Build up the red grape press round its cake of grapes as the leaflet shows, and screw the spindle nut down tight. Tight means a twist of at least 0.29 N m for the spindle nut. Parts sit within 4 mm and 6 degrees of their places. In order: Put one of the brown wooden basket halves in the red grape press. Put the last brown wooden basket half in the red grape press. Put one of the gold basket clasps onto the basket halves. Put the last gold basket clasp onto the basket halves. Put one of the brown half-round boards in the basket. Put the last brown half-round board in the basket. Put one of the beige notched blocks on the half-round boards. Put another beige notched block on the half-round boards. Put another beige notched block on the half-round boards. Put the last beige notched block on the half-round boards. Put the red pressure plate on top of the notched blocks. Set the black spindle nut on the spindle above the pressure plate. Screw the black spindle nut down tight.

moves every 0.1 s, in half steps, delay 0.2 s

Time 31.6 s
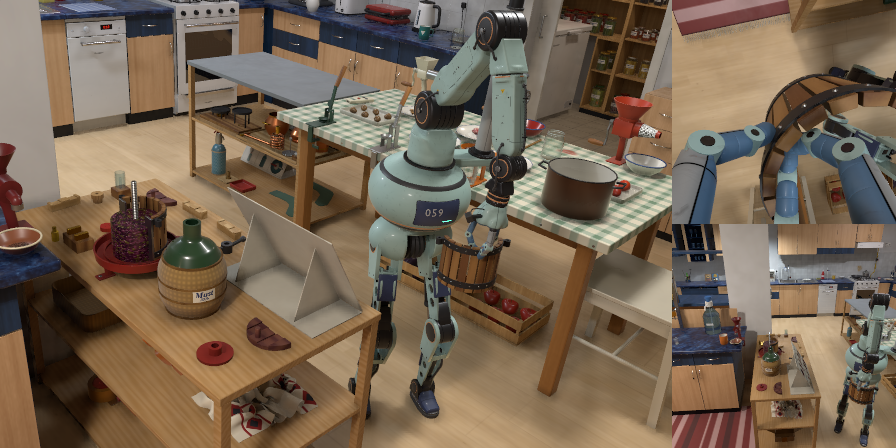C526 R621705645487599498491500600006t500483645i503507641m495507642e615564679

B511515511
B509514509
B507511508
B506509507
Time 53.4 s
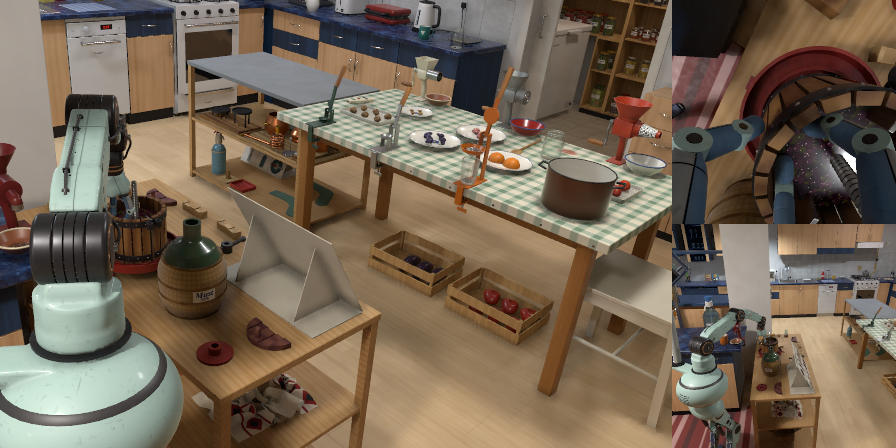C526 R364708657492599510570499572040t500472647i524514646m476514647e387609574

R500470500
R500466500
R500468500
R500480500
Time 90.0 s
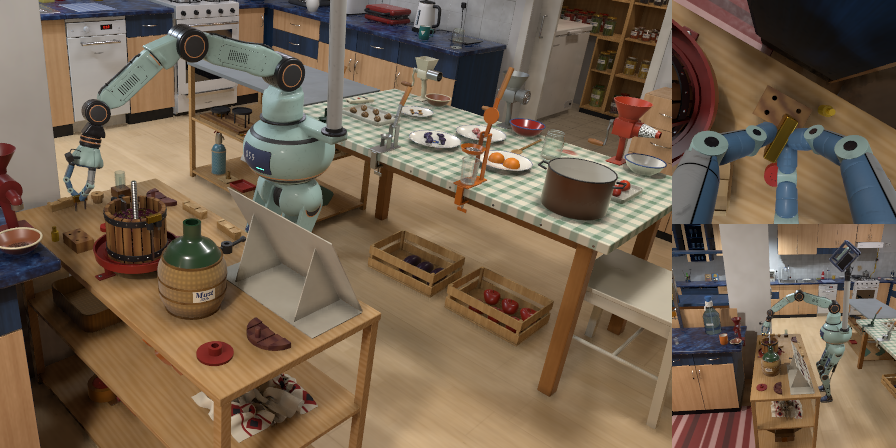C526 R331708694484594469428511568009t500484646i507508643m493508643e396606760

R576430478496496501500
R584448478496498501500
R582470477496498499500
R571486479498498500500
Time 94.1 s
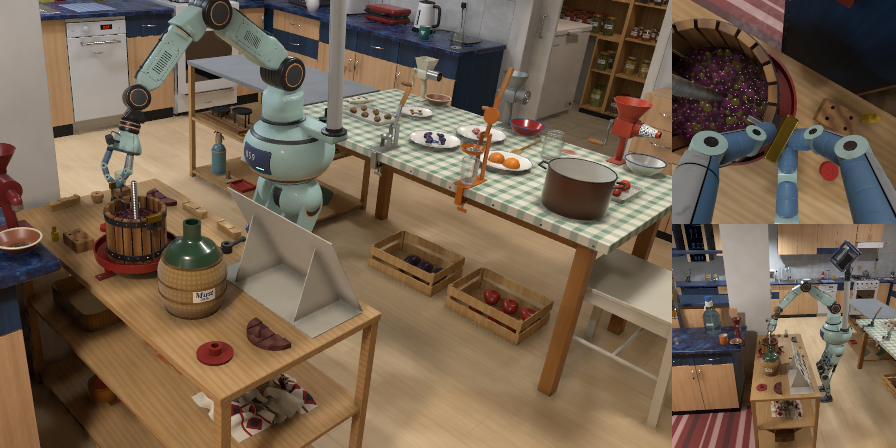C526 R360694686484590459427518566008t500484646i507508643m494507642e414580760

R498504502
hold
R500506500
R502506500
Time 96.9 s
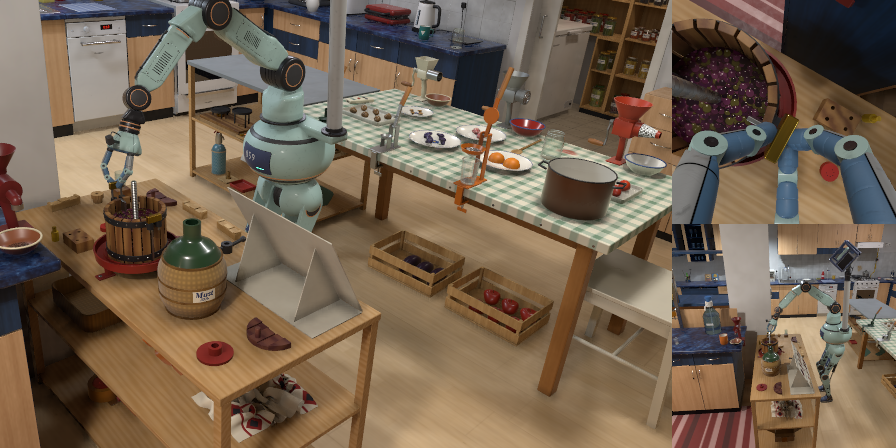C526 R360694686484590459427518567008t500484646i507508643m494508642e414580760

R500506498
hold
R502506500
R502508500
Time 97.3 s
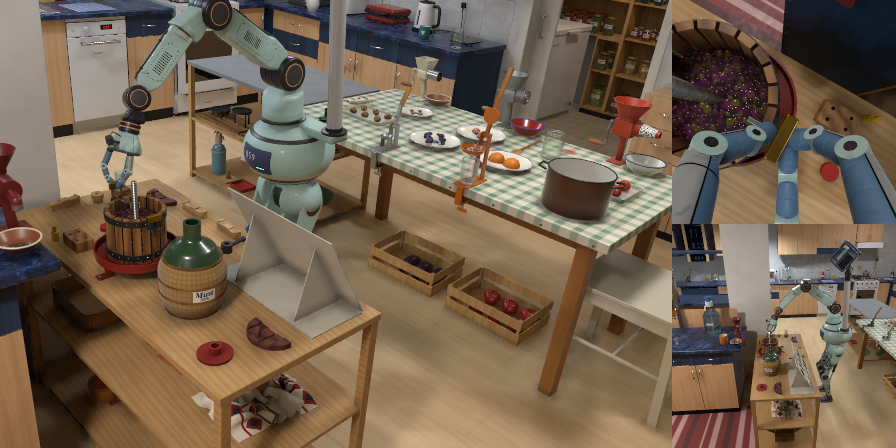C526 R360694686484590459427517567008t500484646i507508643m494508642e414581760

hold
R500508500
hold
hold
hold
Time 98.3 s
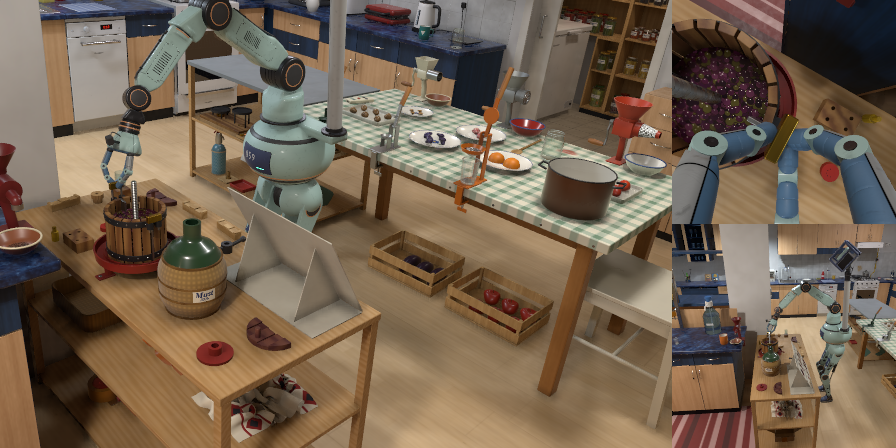C526 R360694686484590459427518567008t500484646i507508643m494508642e414581760

R498502498
R500500500
R499500504
R498502502
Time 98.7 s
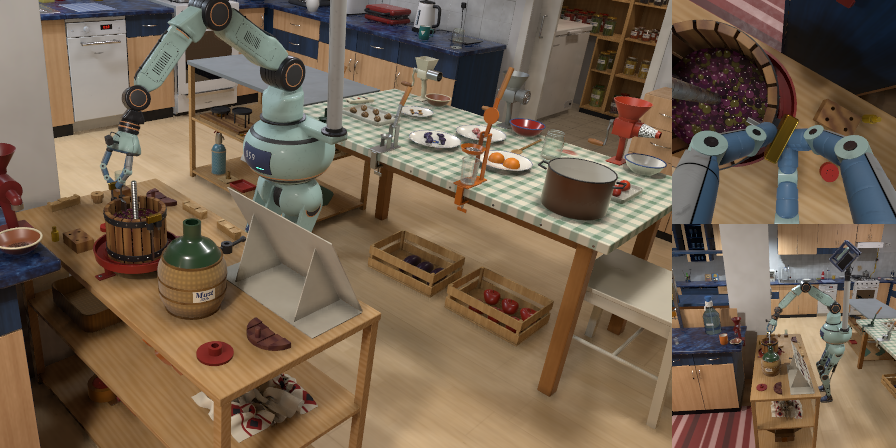C526 R360694686484590459427518567008t500484646i507508643m494508642e413581760

R498504500
R498506500
R500506500
hold
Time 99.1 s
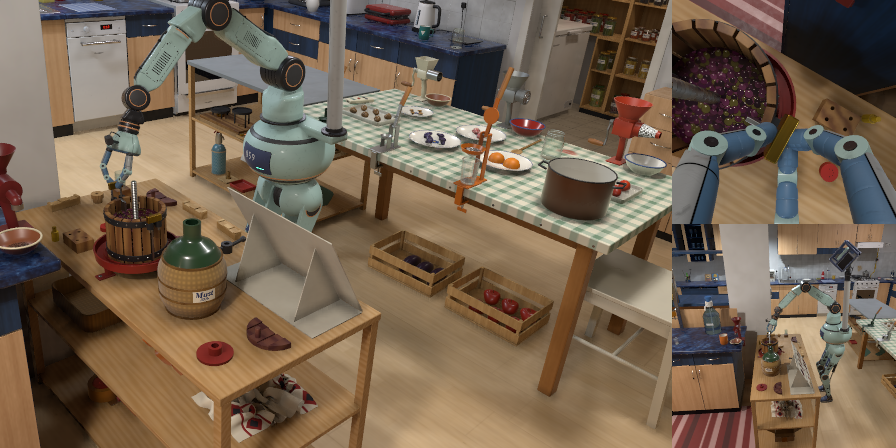C526 R360695686484590459427518567008t500484646i507508643m494507642e413581760

R502504500
R504502503
hold
R502502502
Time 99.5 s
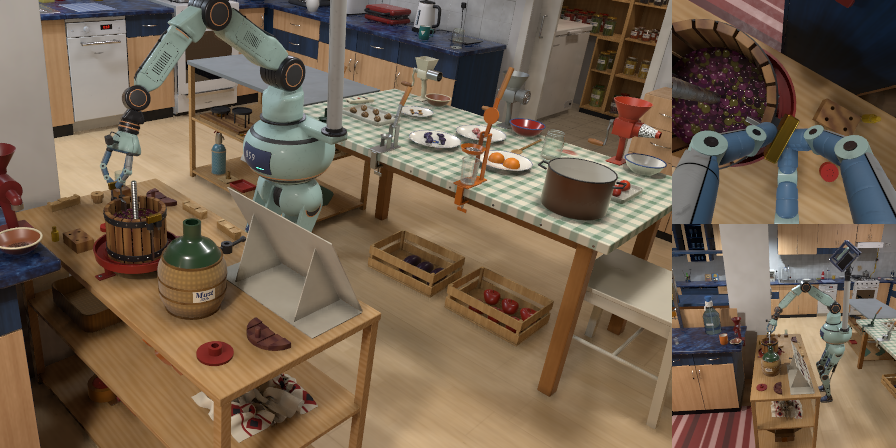C526 R360694686484590459428518567008t500484646i507508643m494508642e413581760

R504500501
R504502499
R503500496
R501498496
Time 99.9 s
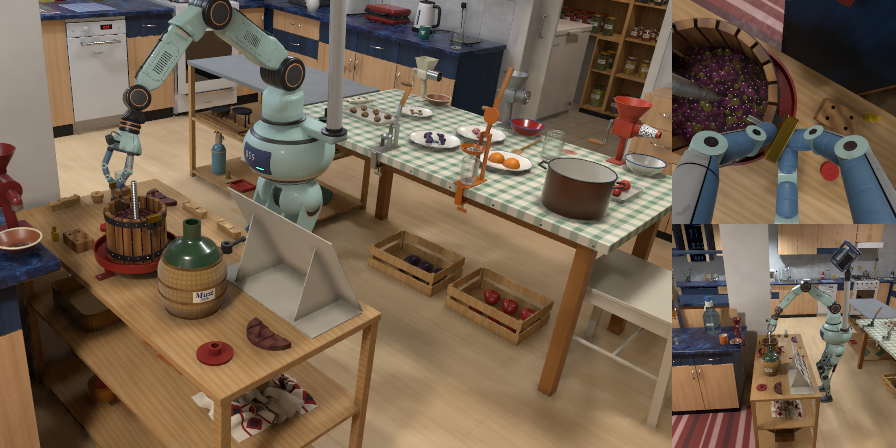C526 R360694686484590459428518567008t500484646i507508643m494508642e414580760

R498502498
R498504500
R500506500
R500506500
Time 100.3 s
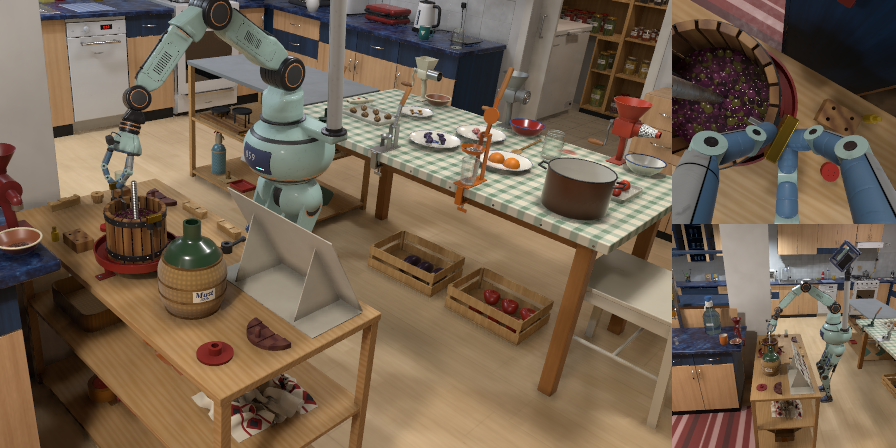C526 R360694686484590459427518567008t500484646i507508643m494508642e414581760

R502506500
hold
R500504500
R498502498
hold
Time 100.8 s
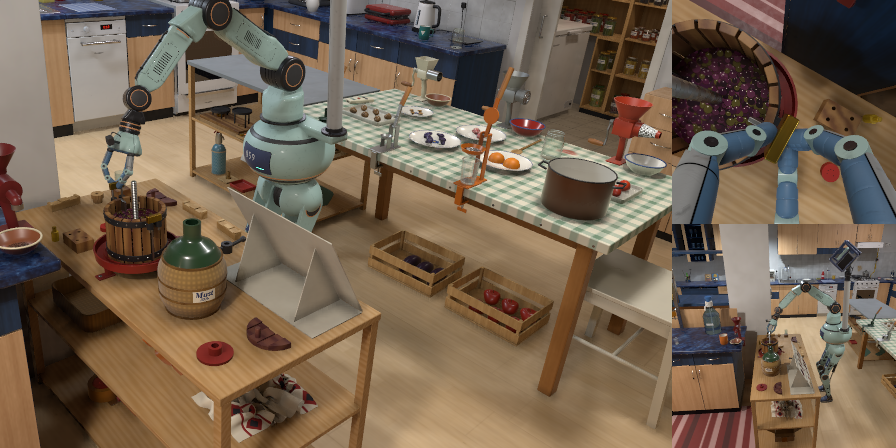C526 R360695686484590459427518567008t500484646i507508643m494508642e414581760

R498500498
R496502499
R496500499
R496498499
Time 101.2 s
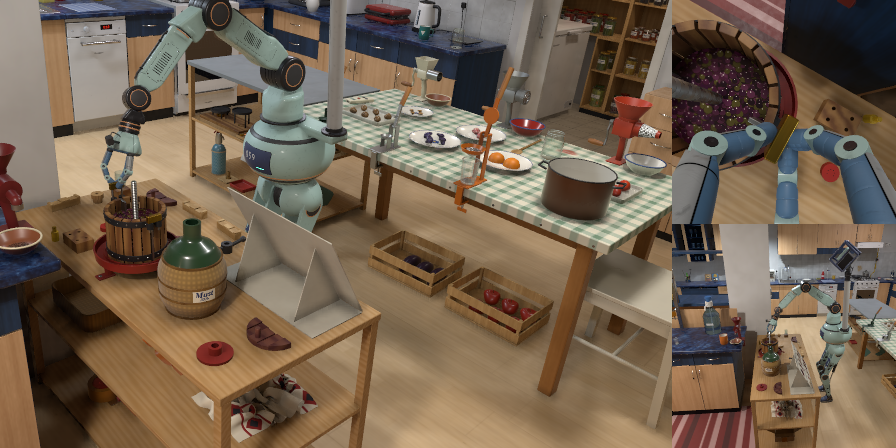C526 R360694686484590459427518567008t500484646i507508643m494508642e414581760

R496502499
R498504502
R500506502
R502506500
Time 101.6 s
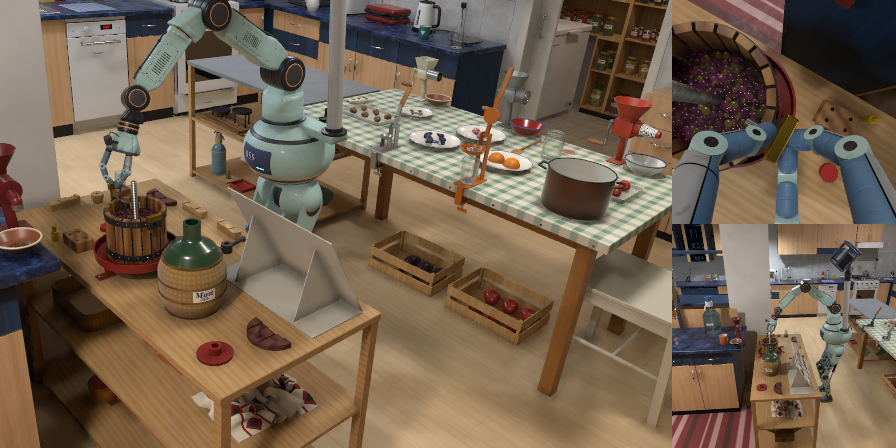C526 R359694685484590459427518567008t500484646i507508643m494508642e413581760

R504506501
hold
R502504502
R499502504
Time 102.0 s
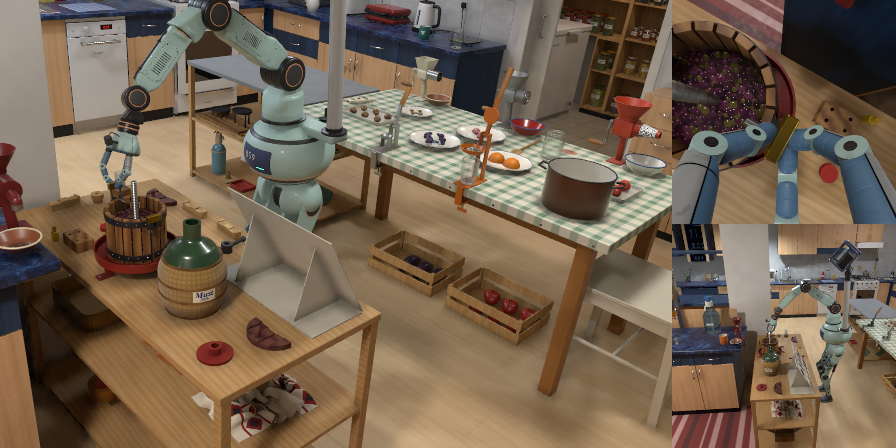C526 R359695686484590459427518567008t500484646i507508643m494508642e413581760

R501502504
R501500504
R501502504
R500502502
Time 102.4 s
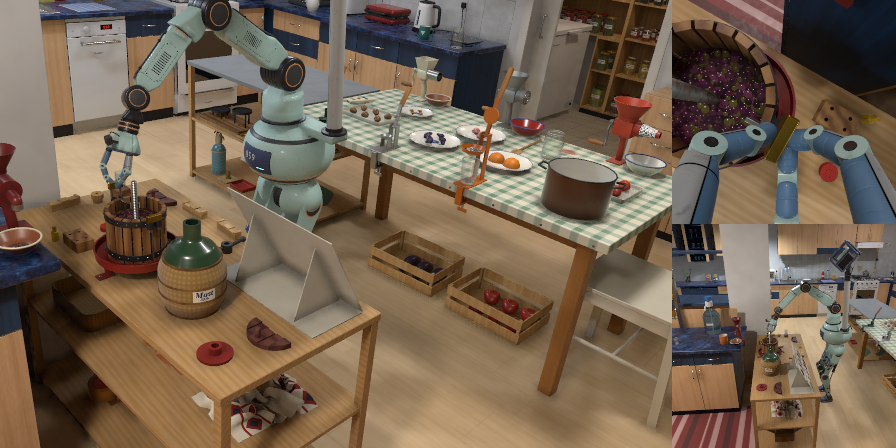C526 R359694686484590459427518567008t500484646i507508643m494507642e413581760

R502498502
R502502500
R500504500
R500504500
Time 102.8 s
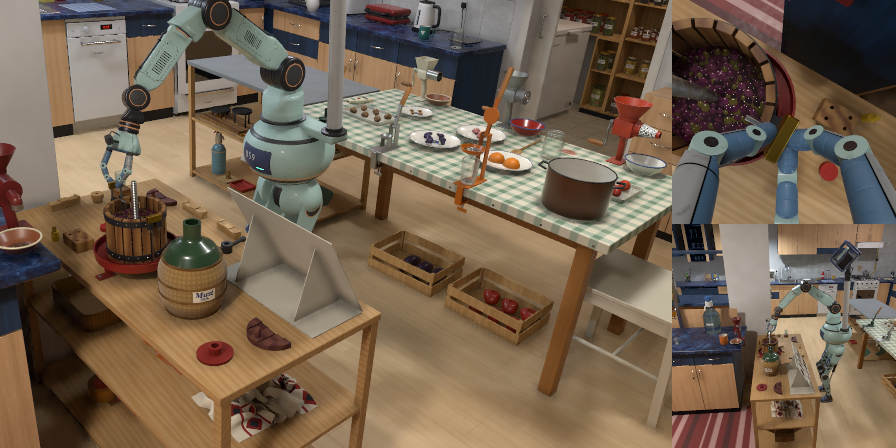C526 R360694687484590459428518567008t500484646i507508643m494508642e413580760

R500506500
hold
hold
R502504498
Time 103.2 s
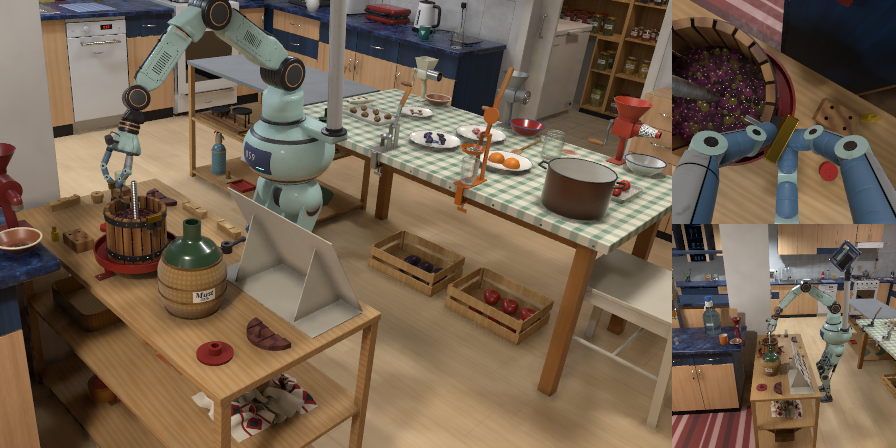C526 R360695687484590459427518567008t500484646i507508643m494508642e413581760

R506502501
R504502501
R502500498
R504500499
R502500498
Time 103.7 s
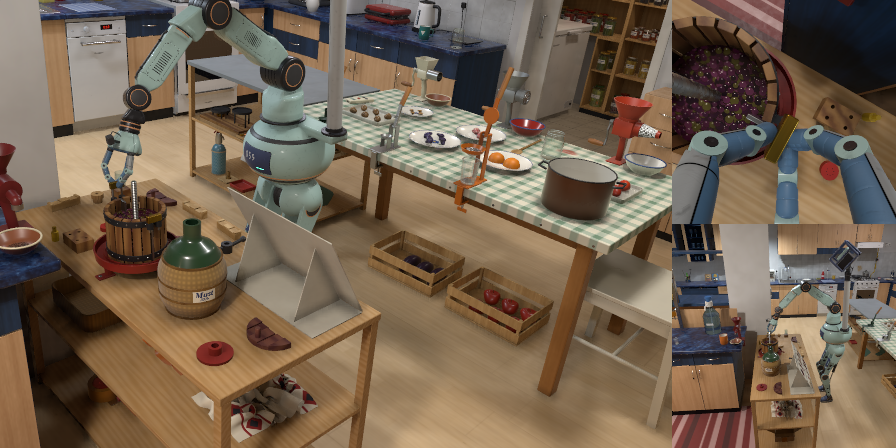C526 R360694687484590459428518567008t500484646i507508643m494508642e414580760

R501498496
R501500496
R500502498
R500506500
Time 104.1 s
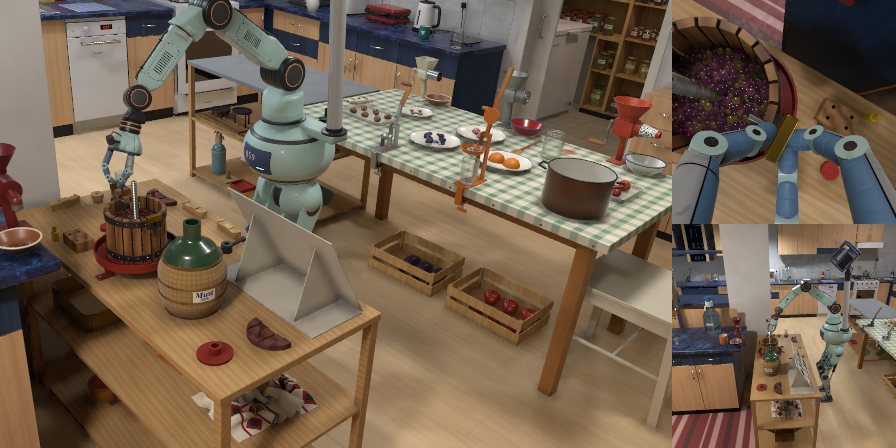C526 R361694686484590459427517567008t500484646i507508643m494508642e414580760

hold
R502506500
R502506502
R502504500
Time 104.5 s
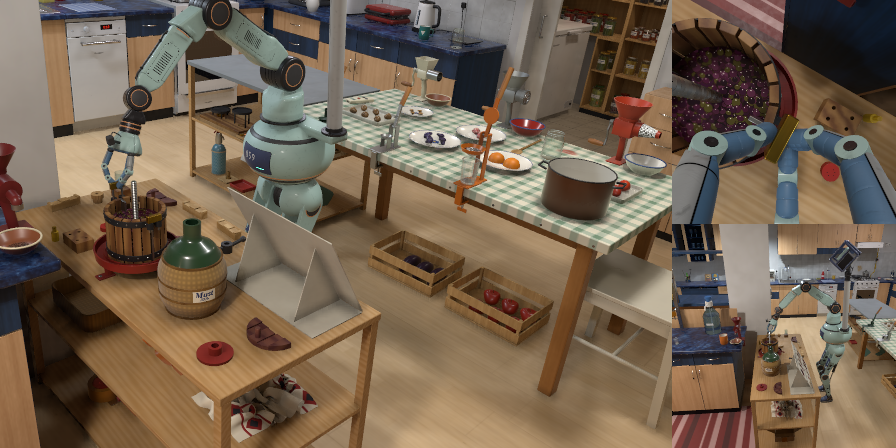C526 R360695686484590459427518567008t500484646i507508643m494508642e414580760

R502502498
hold
R500500498
R499500496
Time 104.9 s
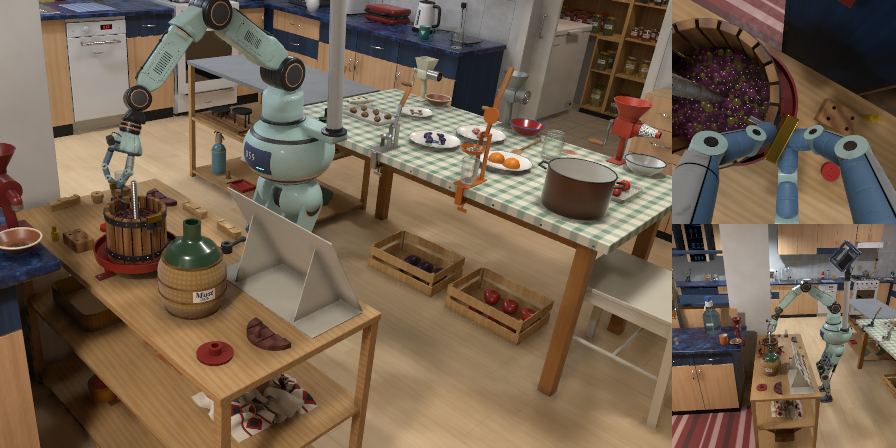C526 R361695686484590459427518567008t500484646i507508643m494508642e414580760

hold
R498498498
R498500498
R498504498
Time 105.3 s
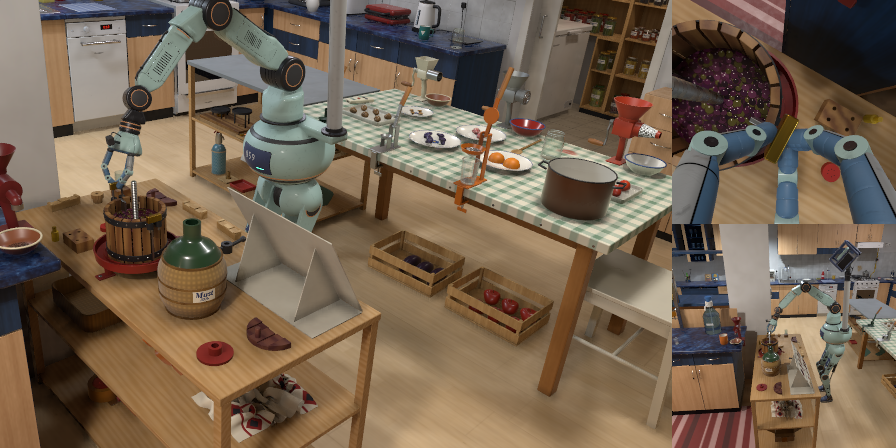C526 R361694686484590459427518567008t500484646i507508643m494508642e414581760

R500506500
R500508500
hold
R502506502
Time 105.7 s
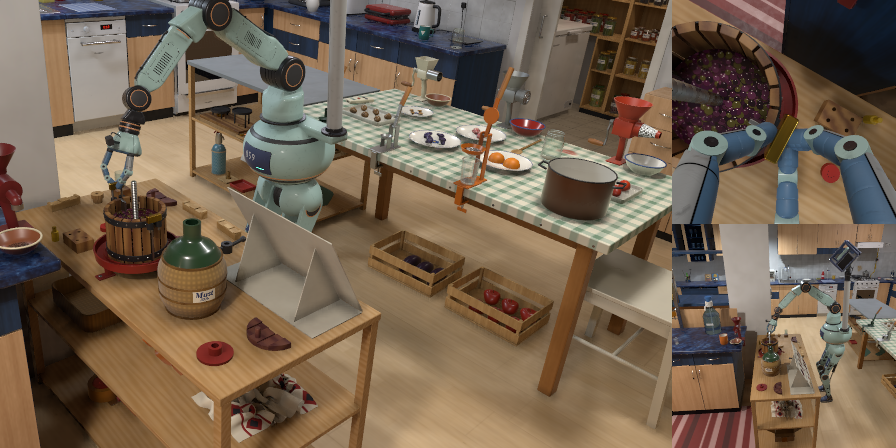C526 R360695685484590459427518567008t500484646i507508643m494508642e414581759

R498504500
R498502498
R500504498
R500506498
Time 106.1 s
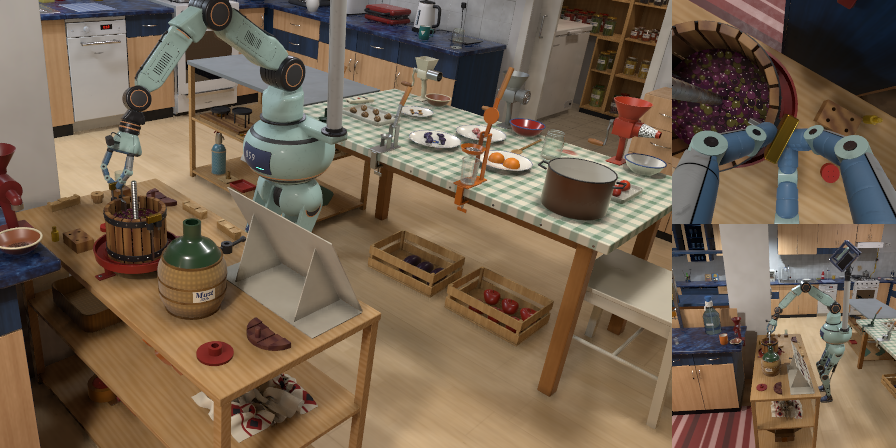C526 R360695685484590459427518566008t500484646i507508643m494508642e414581759

R500508500
hold
hold
R496504499
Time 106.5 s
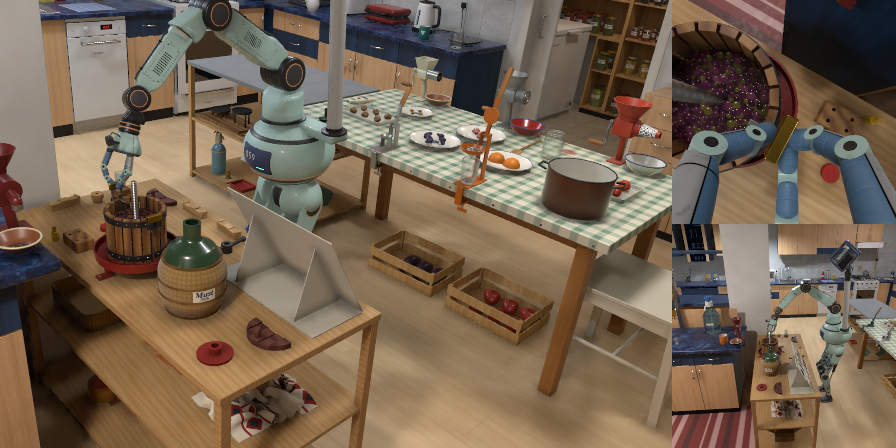C526 R360695685484590459427518566008t500484646i507508643m494508642e414581759

R498504500
R498506500
R500508500
hold
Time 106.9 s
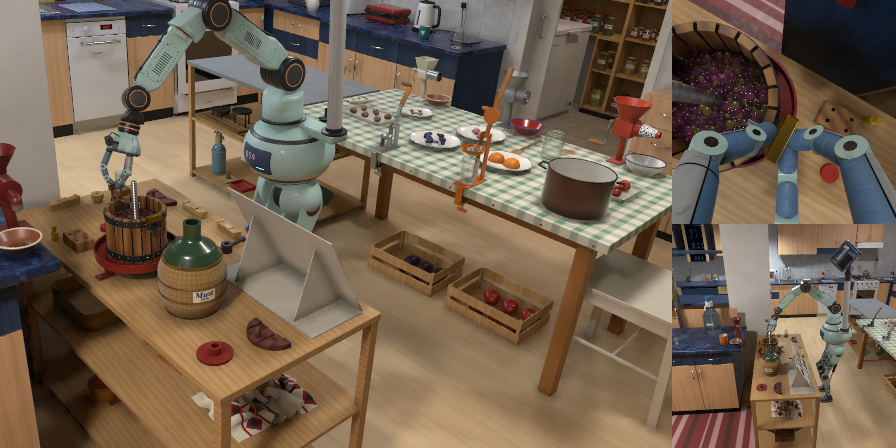C526 R360695685484590459427518566008t500484646i507508643m494508642e413581759

hold
R498506500
R498504502
hold
R500506500
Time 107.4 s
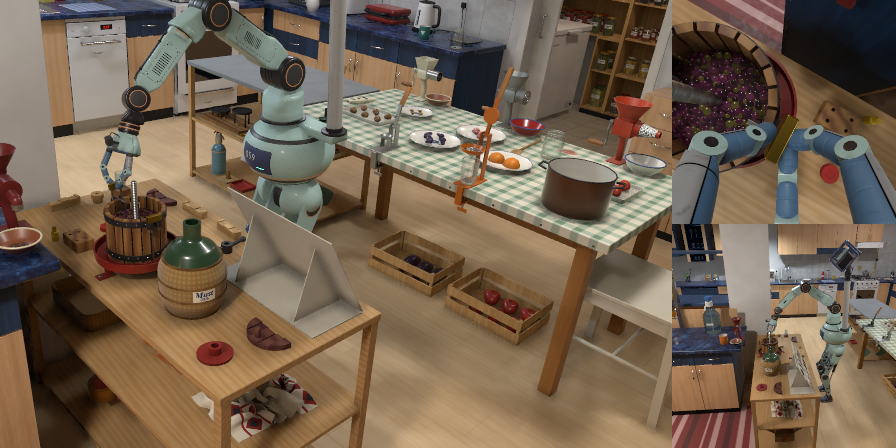C526 R360695685484590459427518566008t500485646i507508643m494508642e413581759

R500508500
hold
hold
R498506502
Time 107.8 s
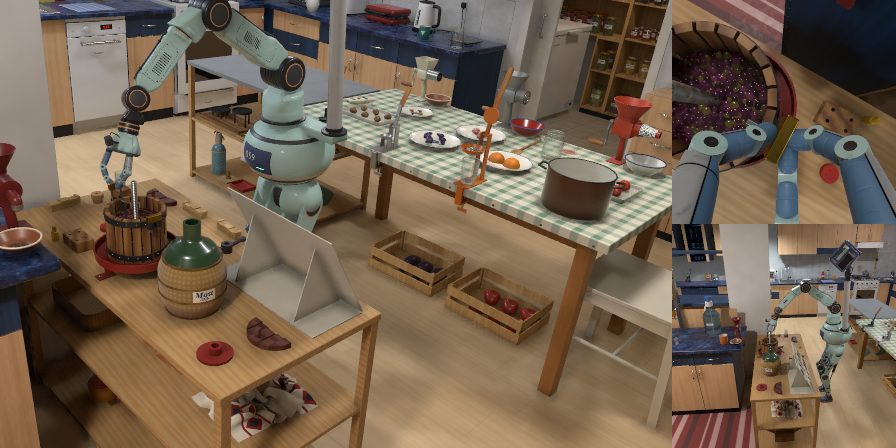C526 R360695685484590459427518566008t500485646i507508643m494508642e413581759

hold
hold
hold
hold
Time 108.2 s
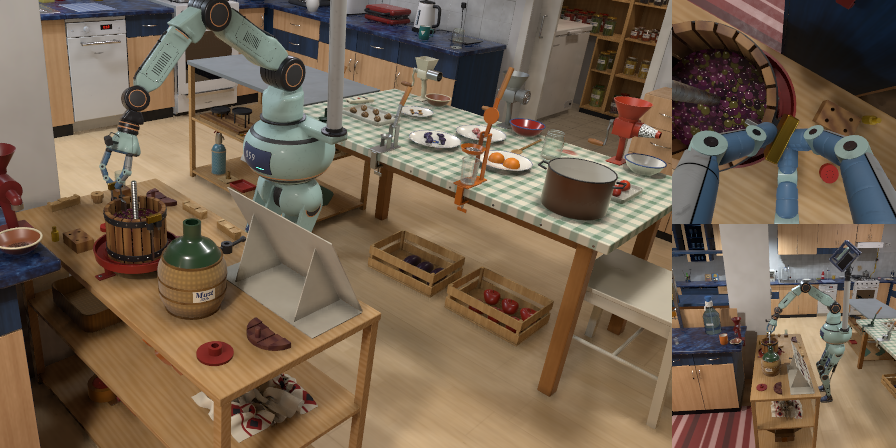C526 R359695686484590459427518566008t500485646i507508643m494507642e413581760

hold
R498506502
R497504504
hold
R500504500
R500506500
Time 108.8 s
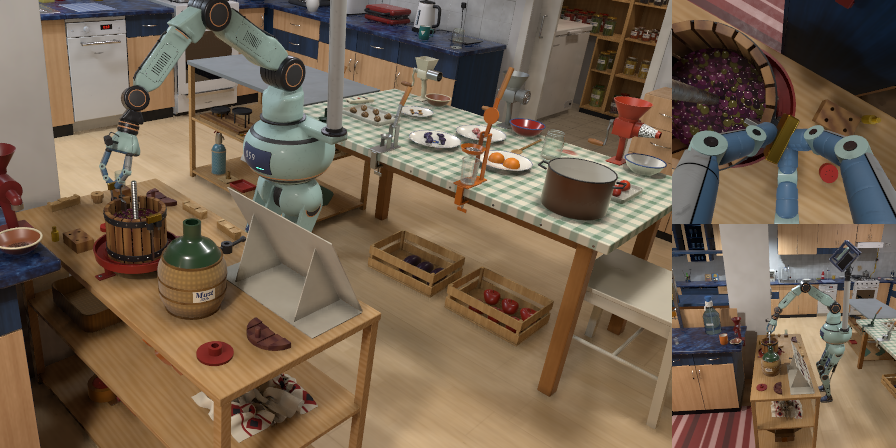C526 R359695686485590459427518566008t500485646i507508643m494508642e413581760

R500508500
hold
R499506504
R499504504
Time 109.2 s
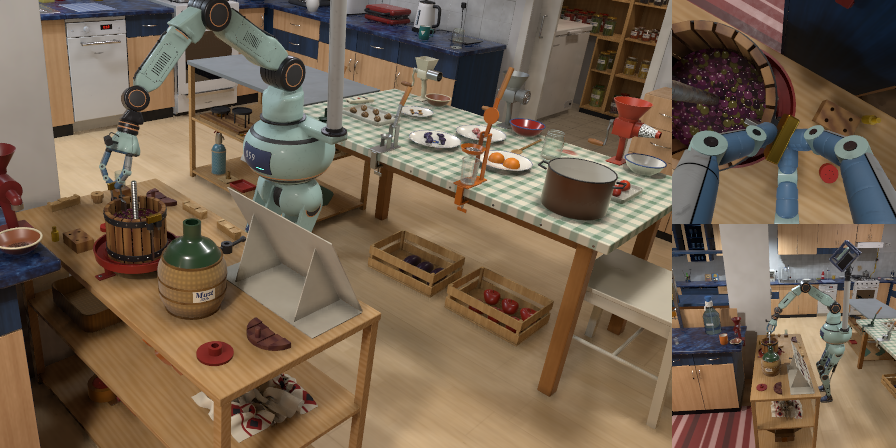C526 R359695686484590459427518566008t500485646i507508643m494508642e413581760

hold
hold
R500496500502500502500
R502492502505500505500
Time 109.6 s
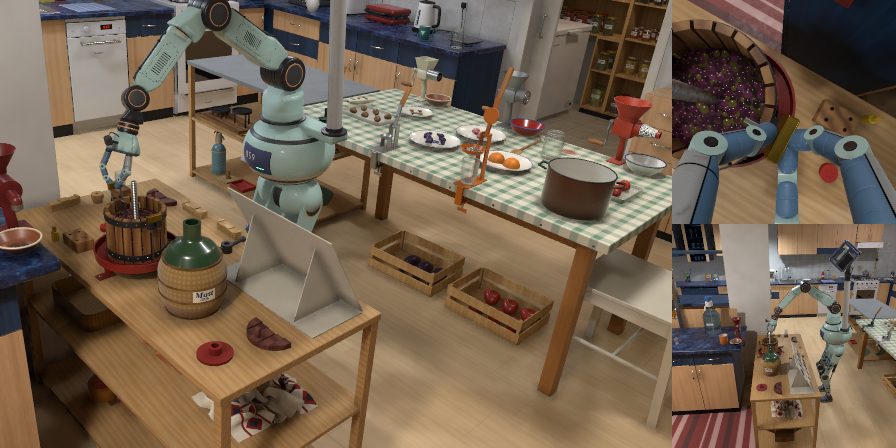C526 R359695686484590459427518566008t500485646i507508643m494508642e413581760

R504492503509500508500
R504496501510498510500
R504498501510498510500
R504498503508500512500
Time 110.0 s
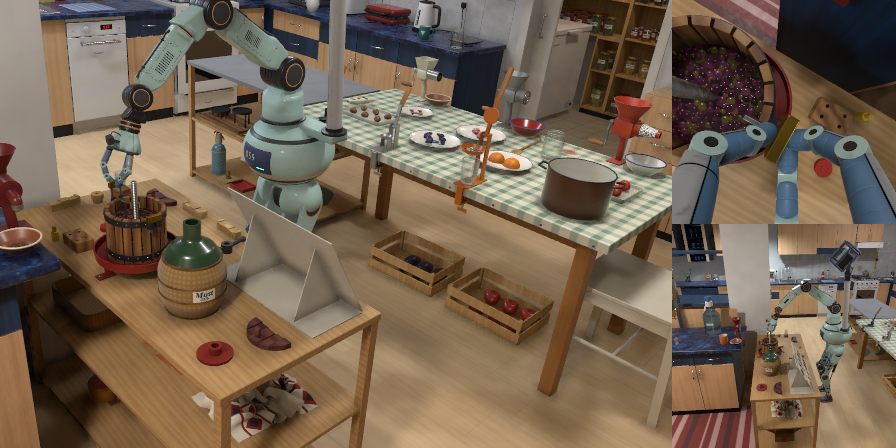C526 R360693686481591463427512567008t500485646i507508643m494508642e415580760

R505498503508500512500
R504500501510500512500
R504500501508500510500
R504500501507500507500
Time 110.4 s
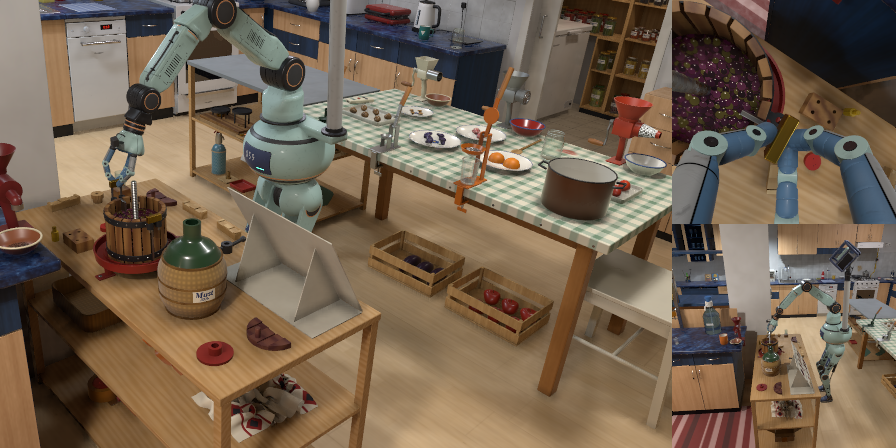C526 R360693687473591469426501567008t500485646i507508643m494508642e417579758

R502498500505500505500
hold
R500500500
hold
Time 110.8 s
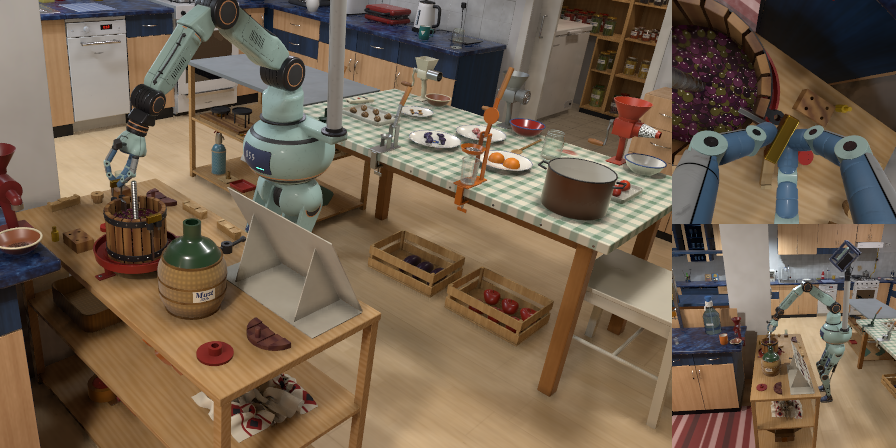C526 R361693687468591473426494567008t500484646i507508643m494508642e419579757

hold
R498500502497500495500
R498500502495498493500
R496502501496498491500
R496502501494498489500
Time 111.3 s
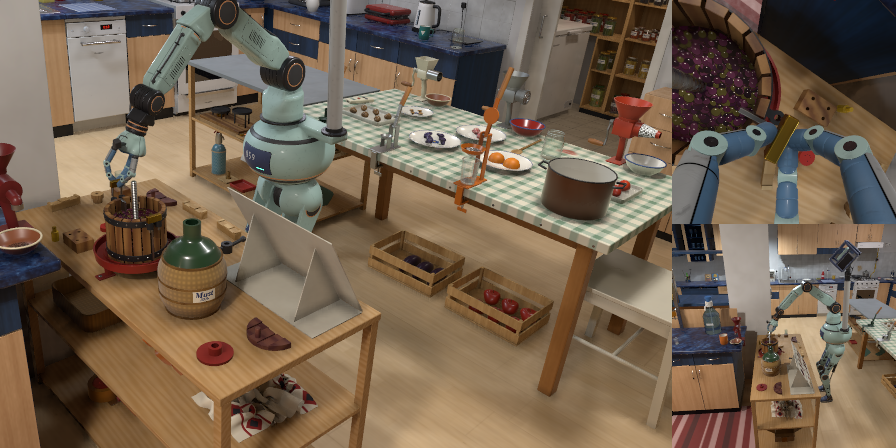C526 R360693687470591472425497567008t500484646i507508643m494508642e419579757

R498502502494498491500i496493497m505494497
R498506502495498493500
R500510500
R500510500500500498500
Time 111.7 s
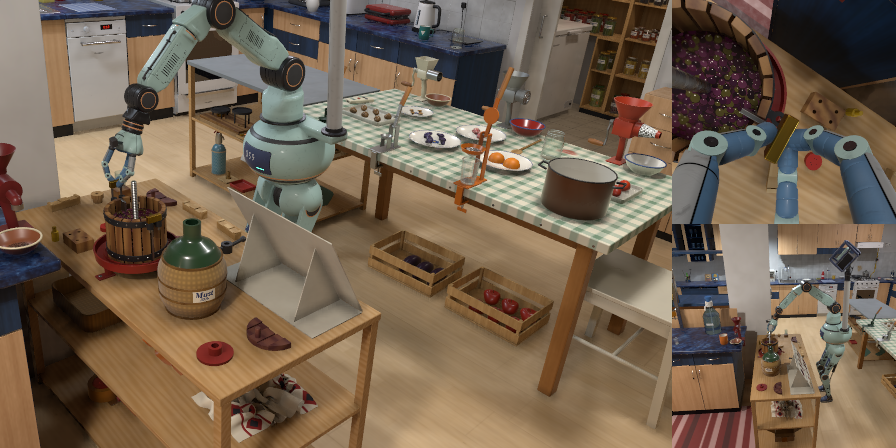C526 R360694687477592467424504565008t500484646i507508643m494508643e417579758

R500500500500500500500
hold
R500500500
hold
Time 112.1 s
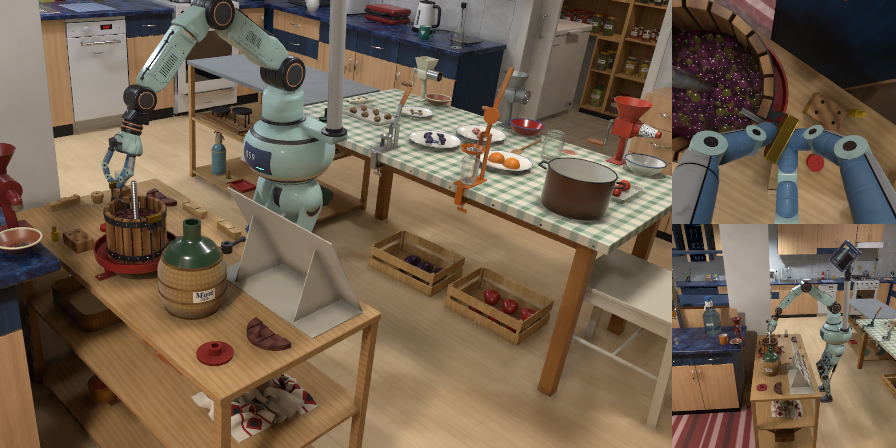C526 R360694687478592467424506565008t500484646i507507643m494507643e416580759

hold
hold
R500500500500500498500
R502498498501498496500
R504498499501498496500
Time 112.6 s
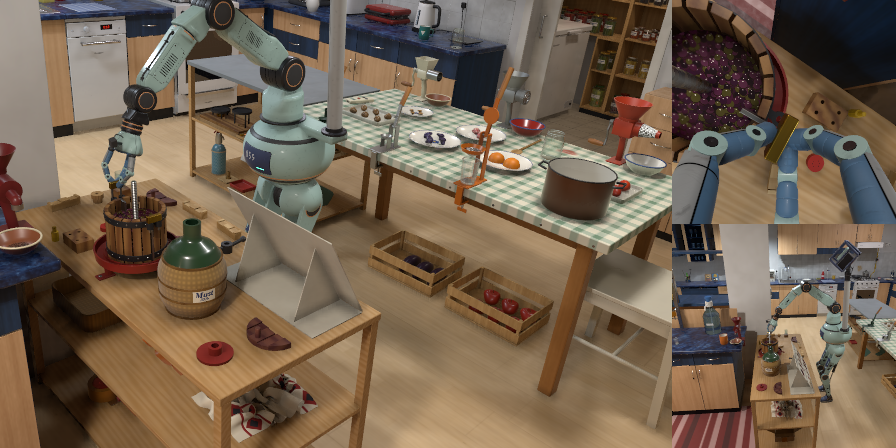C526 R360694687478592467424506565008t500484646i507507643m494507643e416580759

hold
hold
R500502500
R500504500
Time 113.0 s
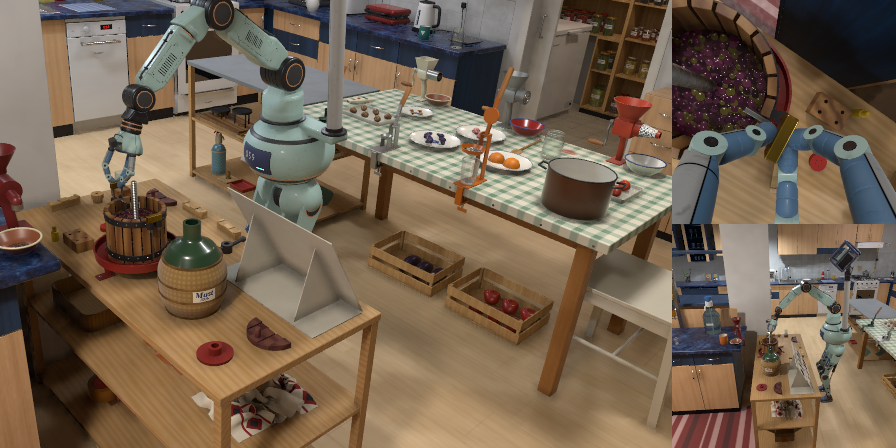C526 R360694687481592467424507564008t500484646i507507643m494508643e415580759

R500506500
R500510500
R500498500i495494496m503494497
hold
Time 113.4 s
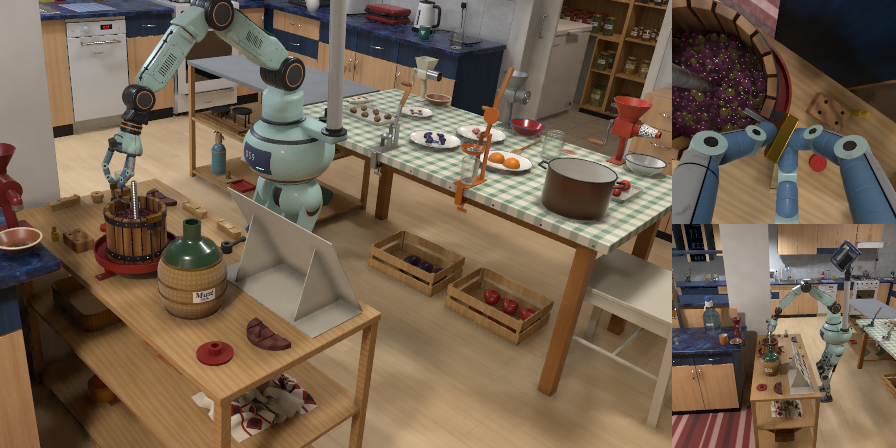C526 R360695687480592467424507564008t500484646i507507644m495507643e415580758

R500500500
hold
hold
hold
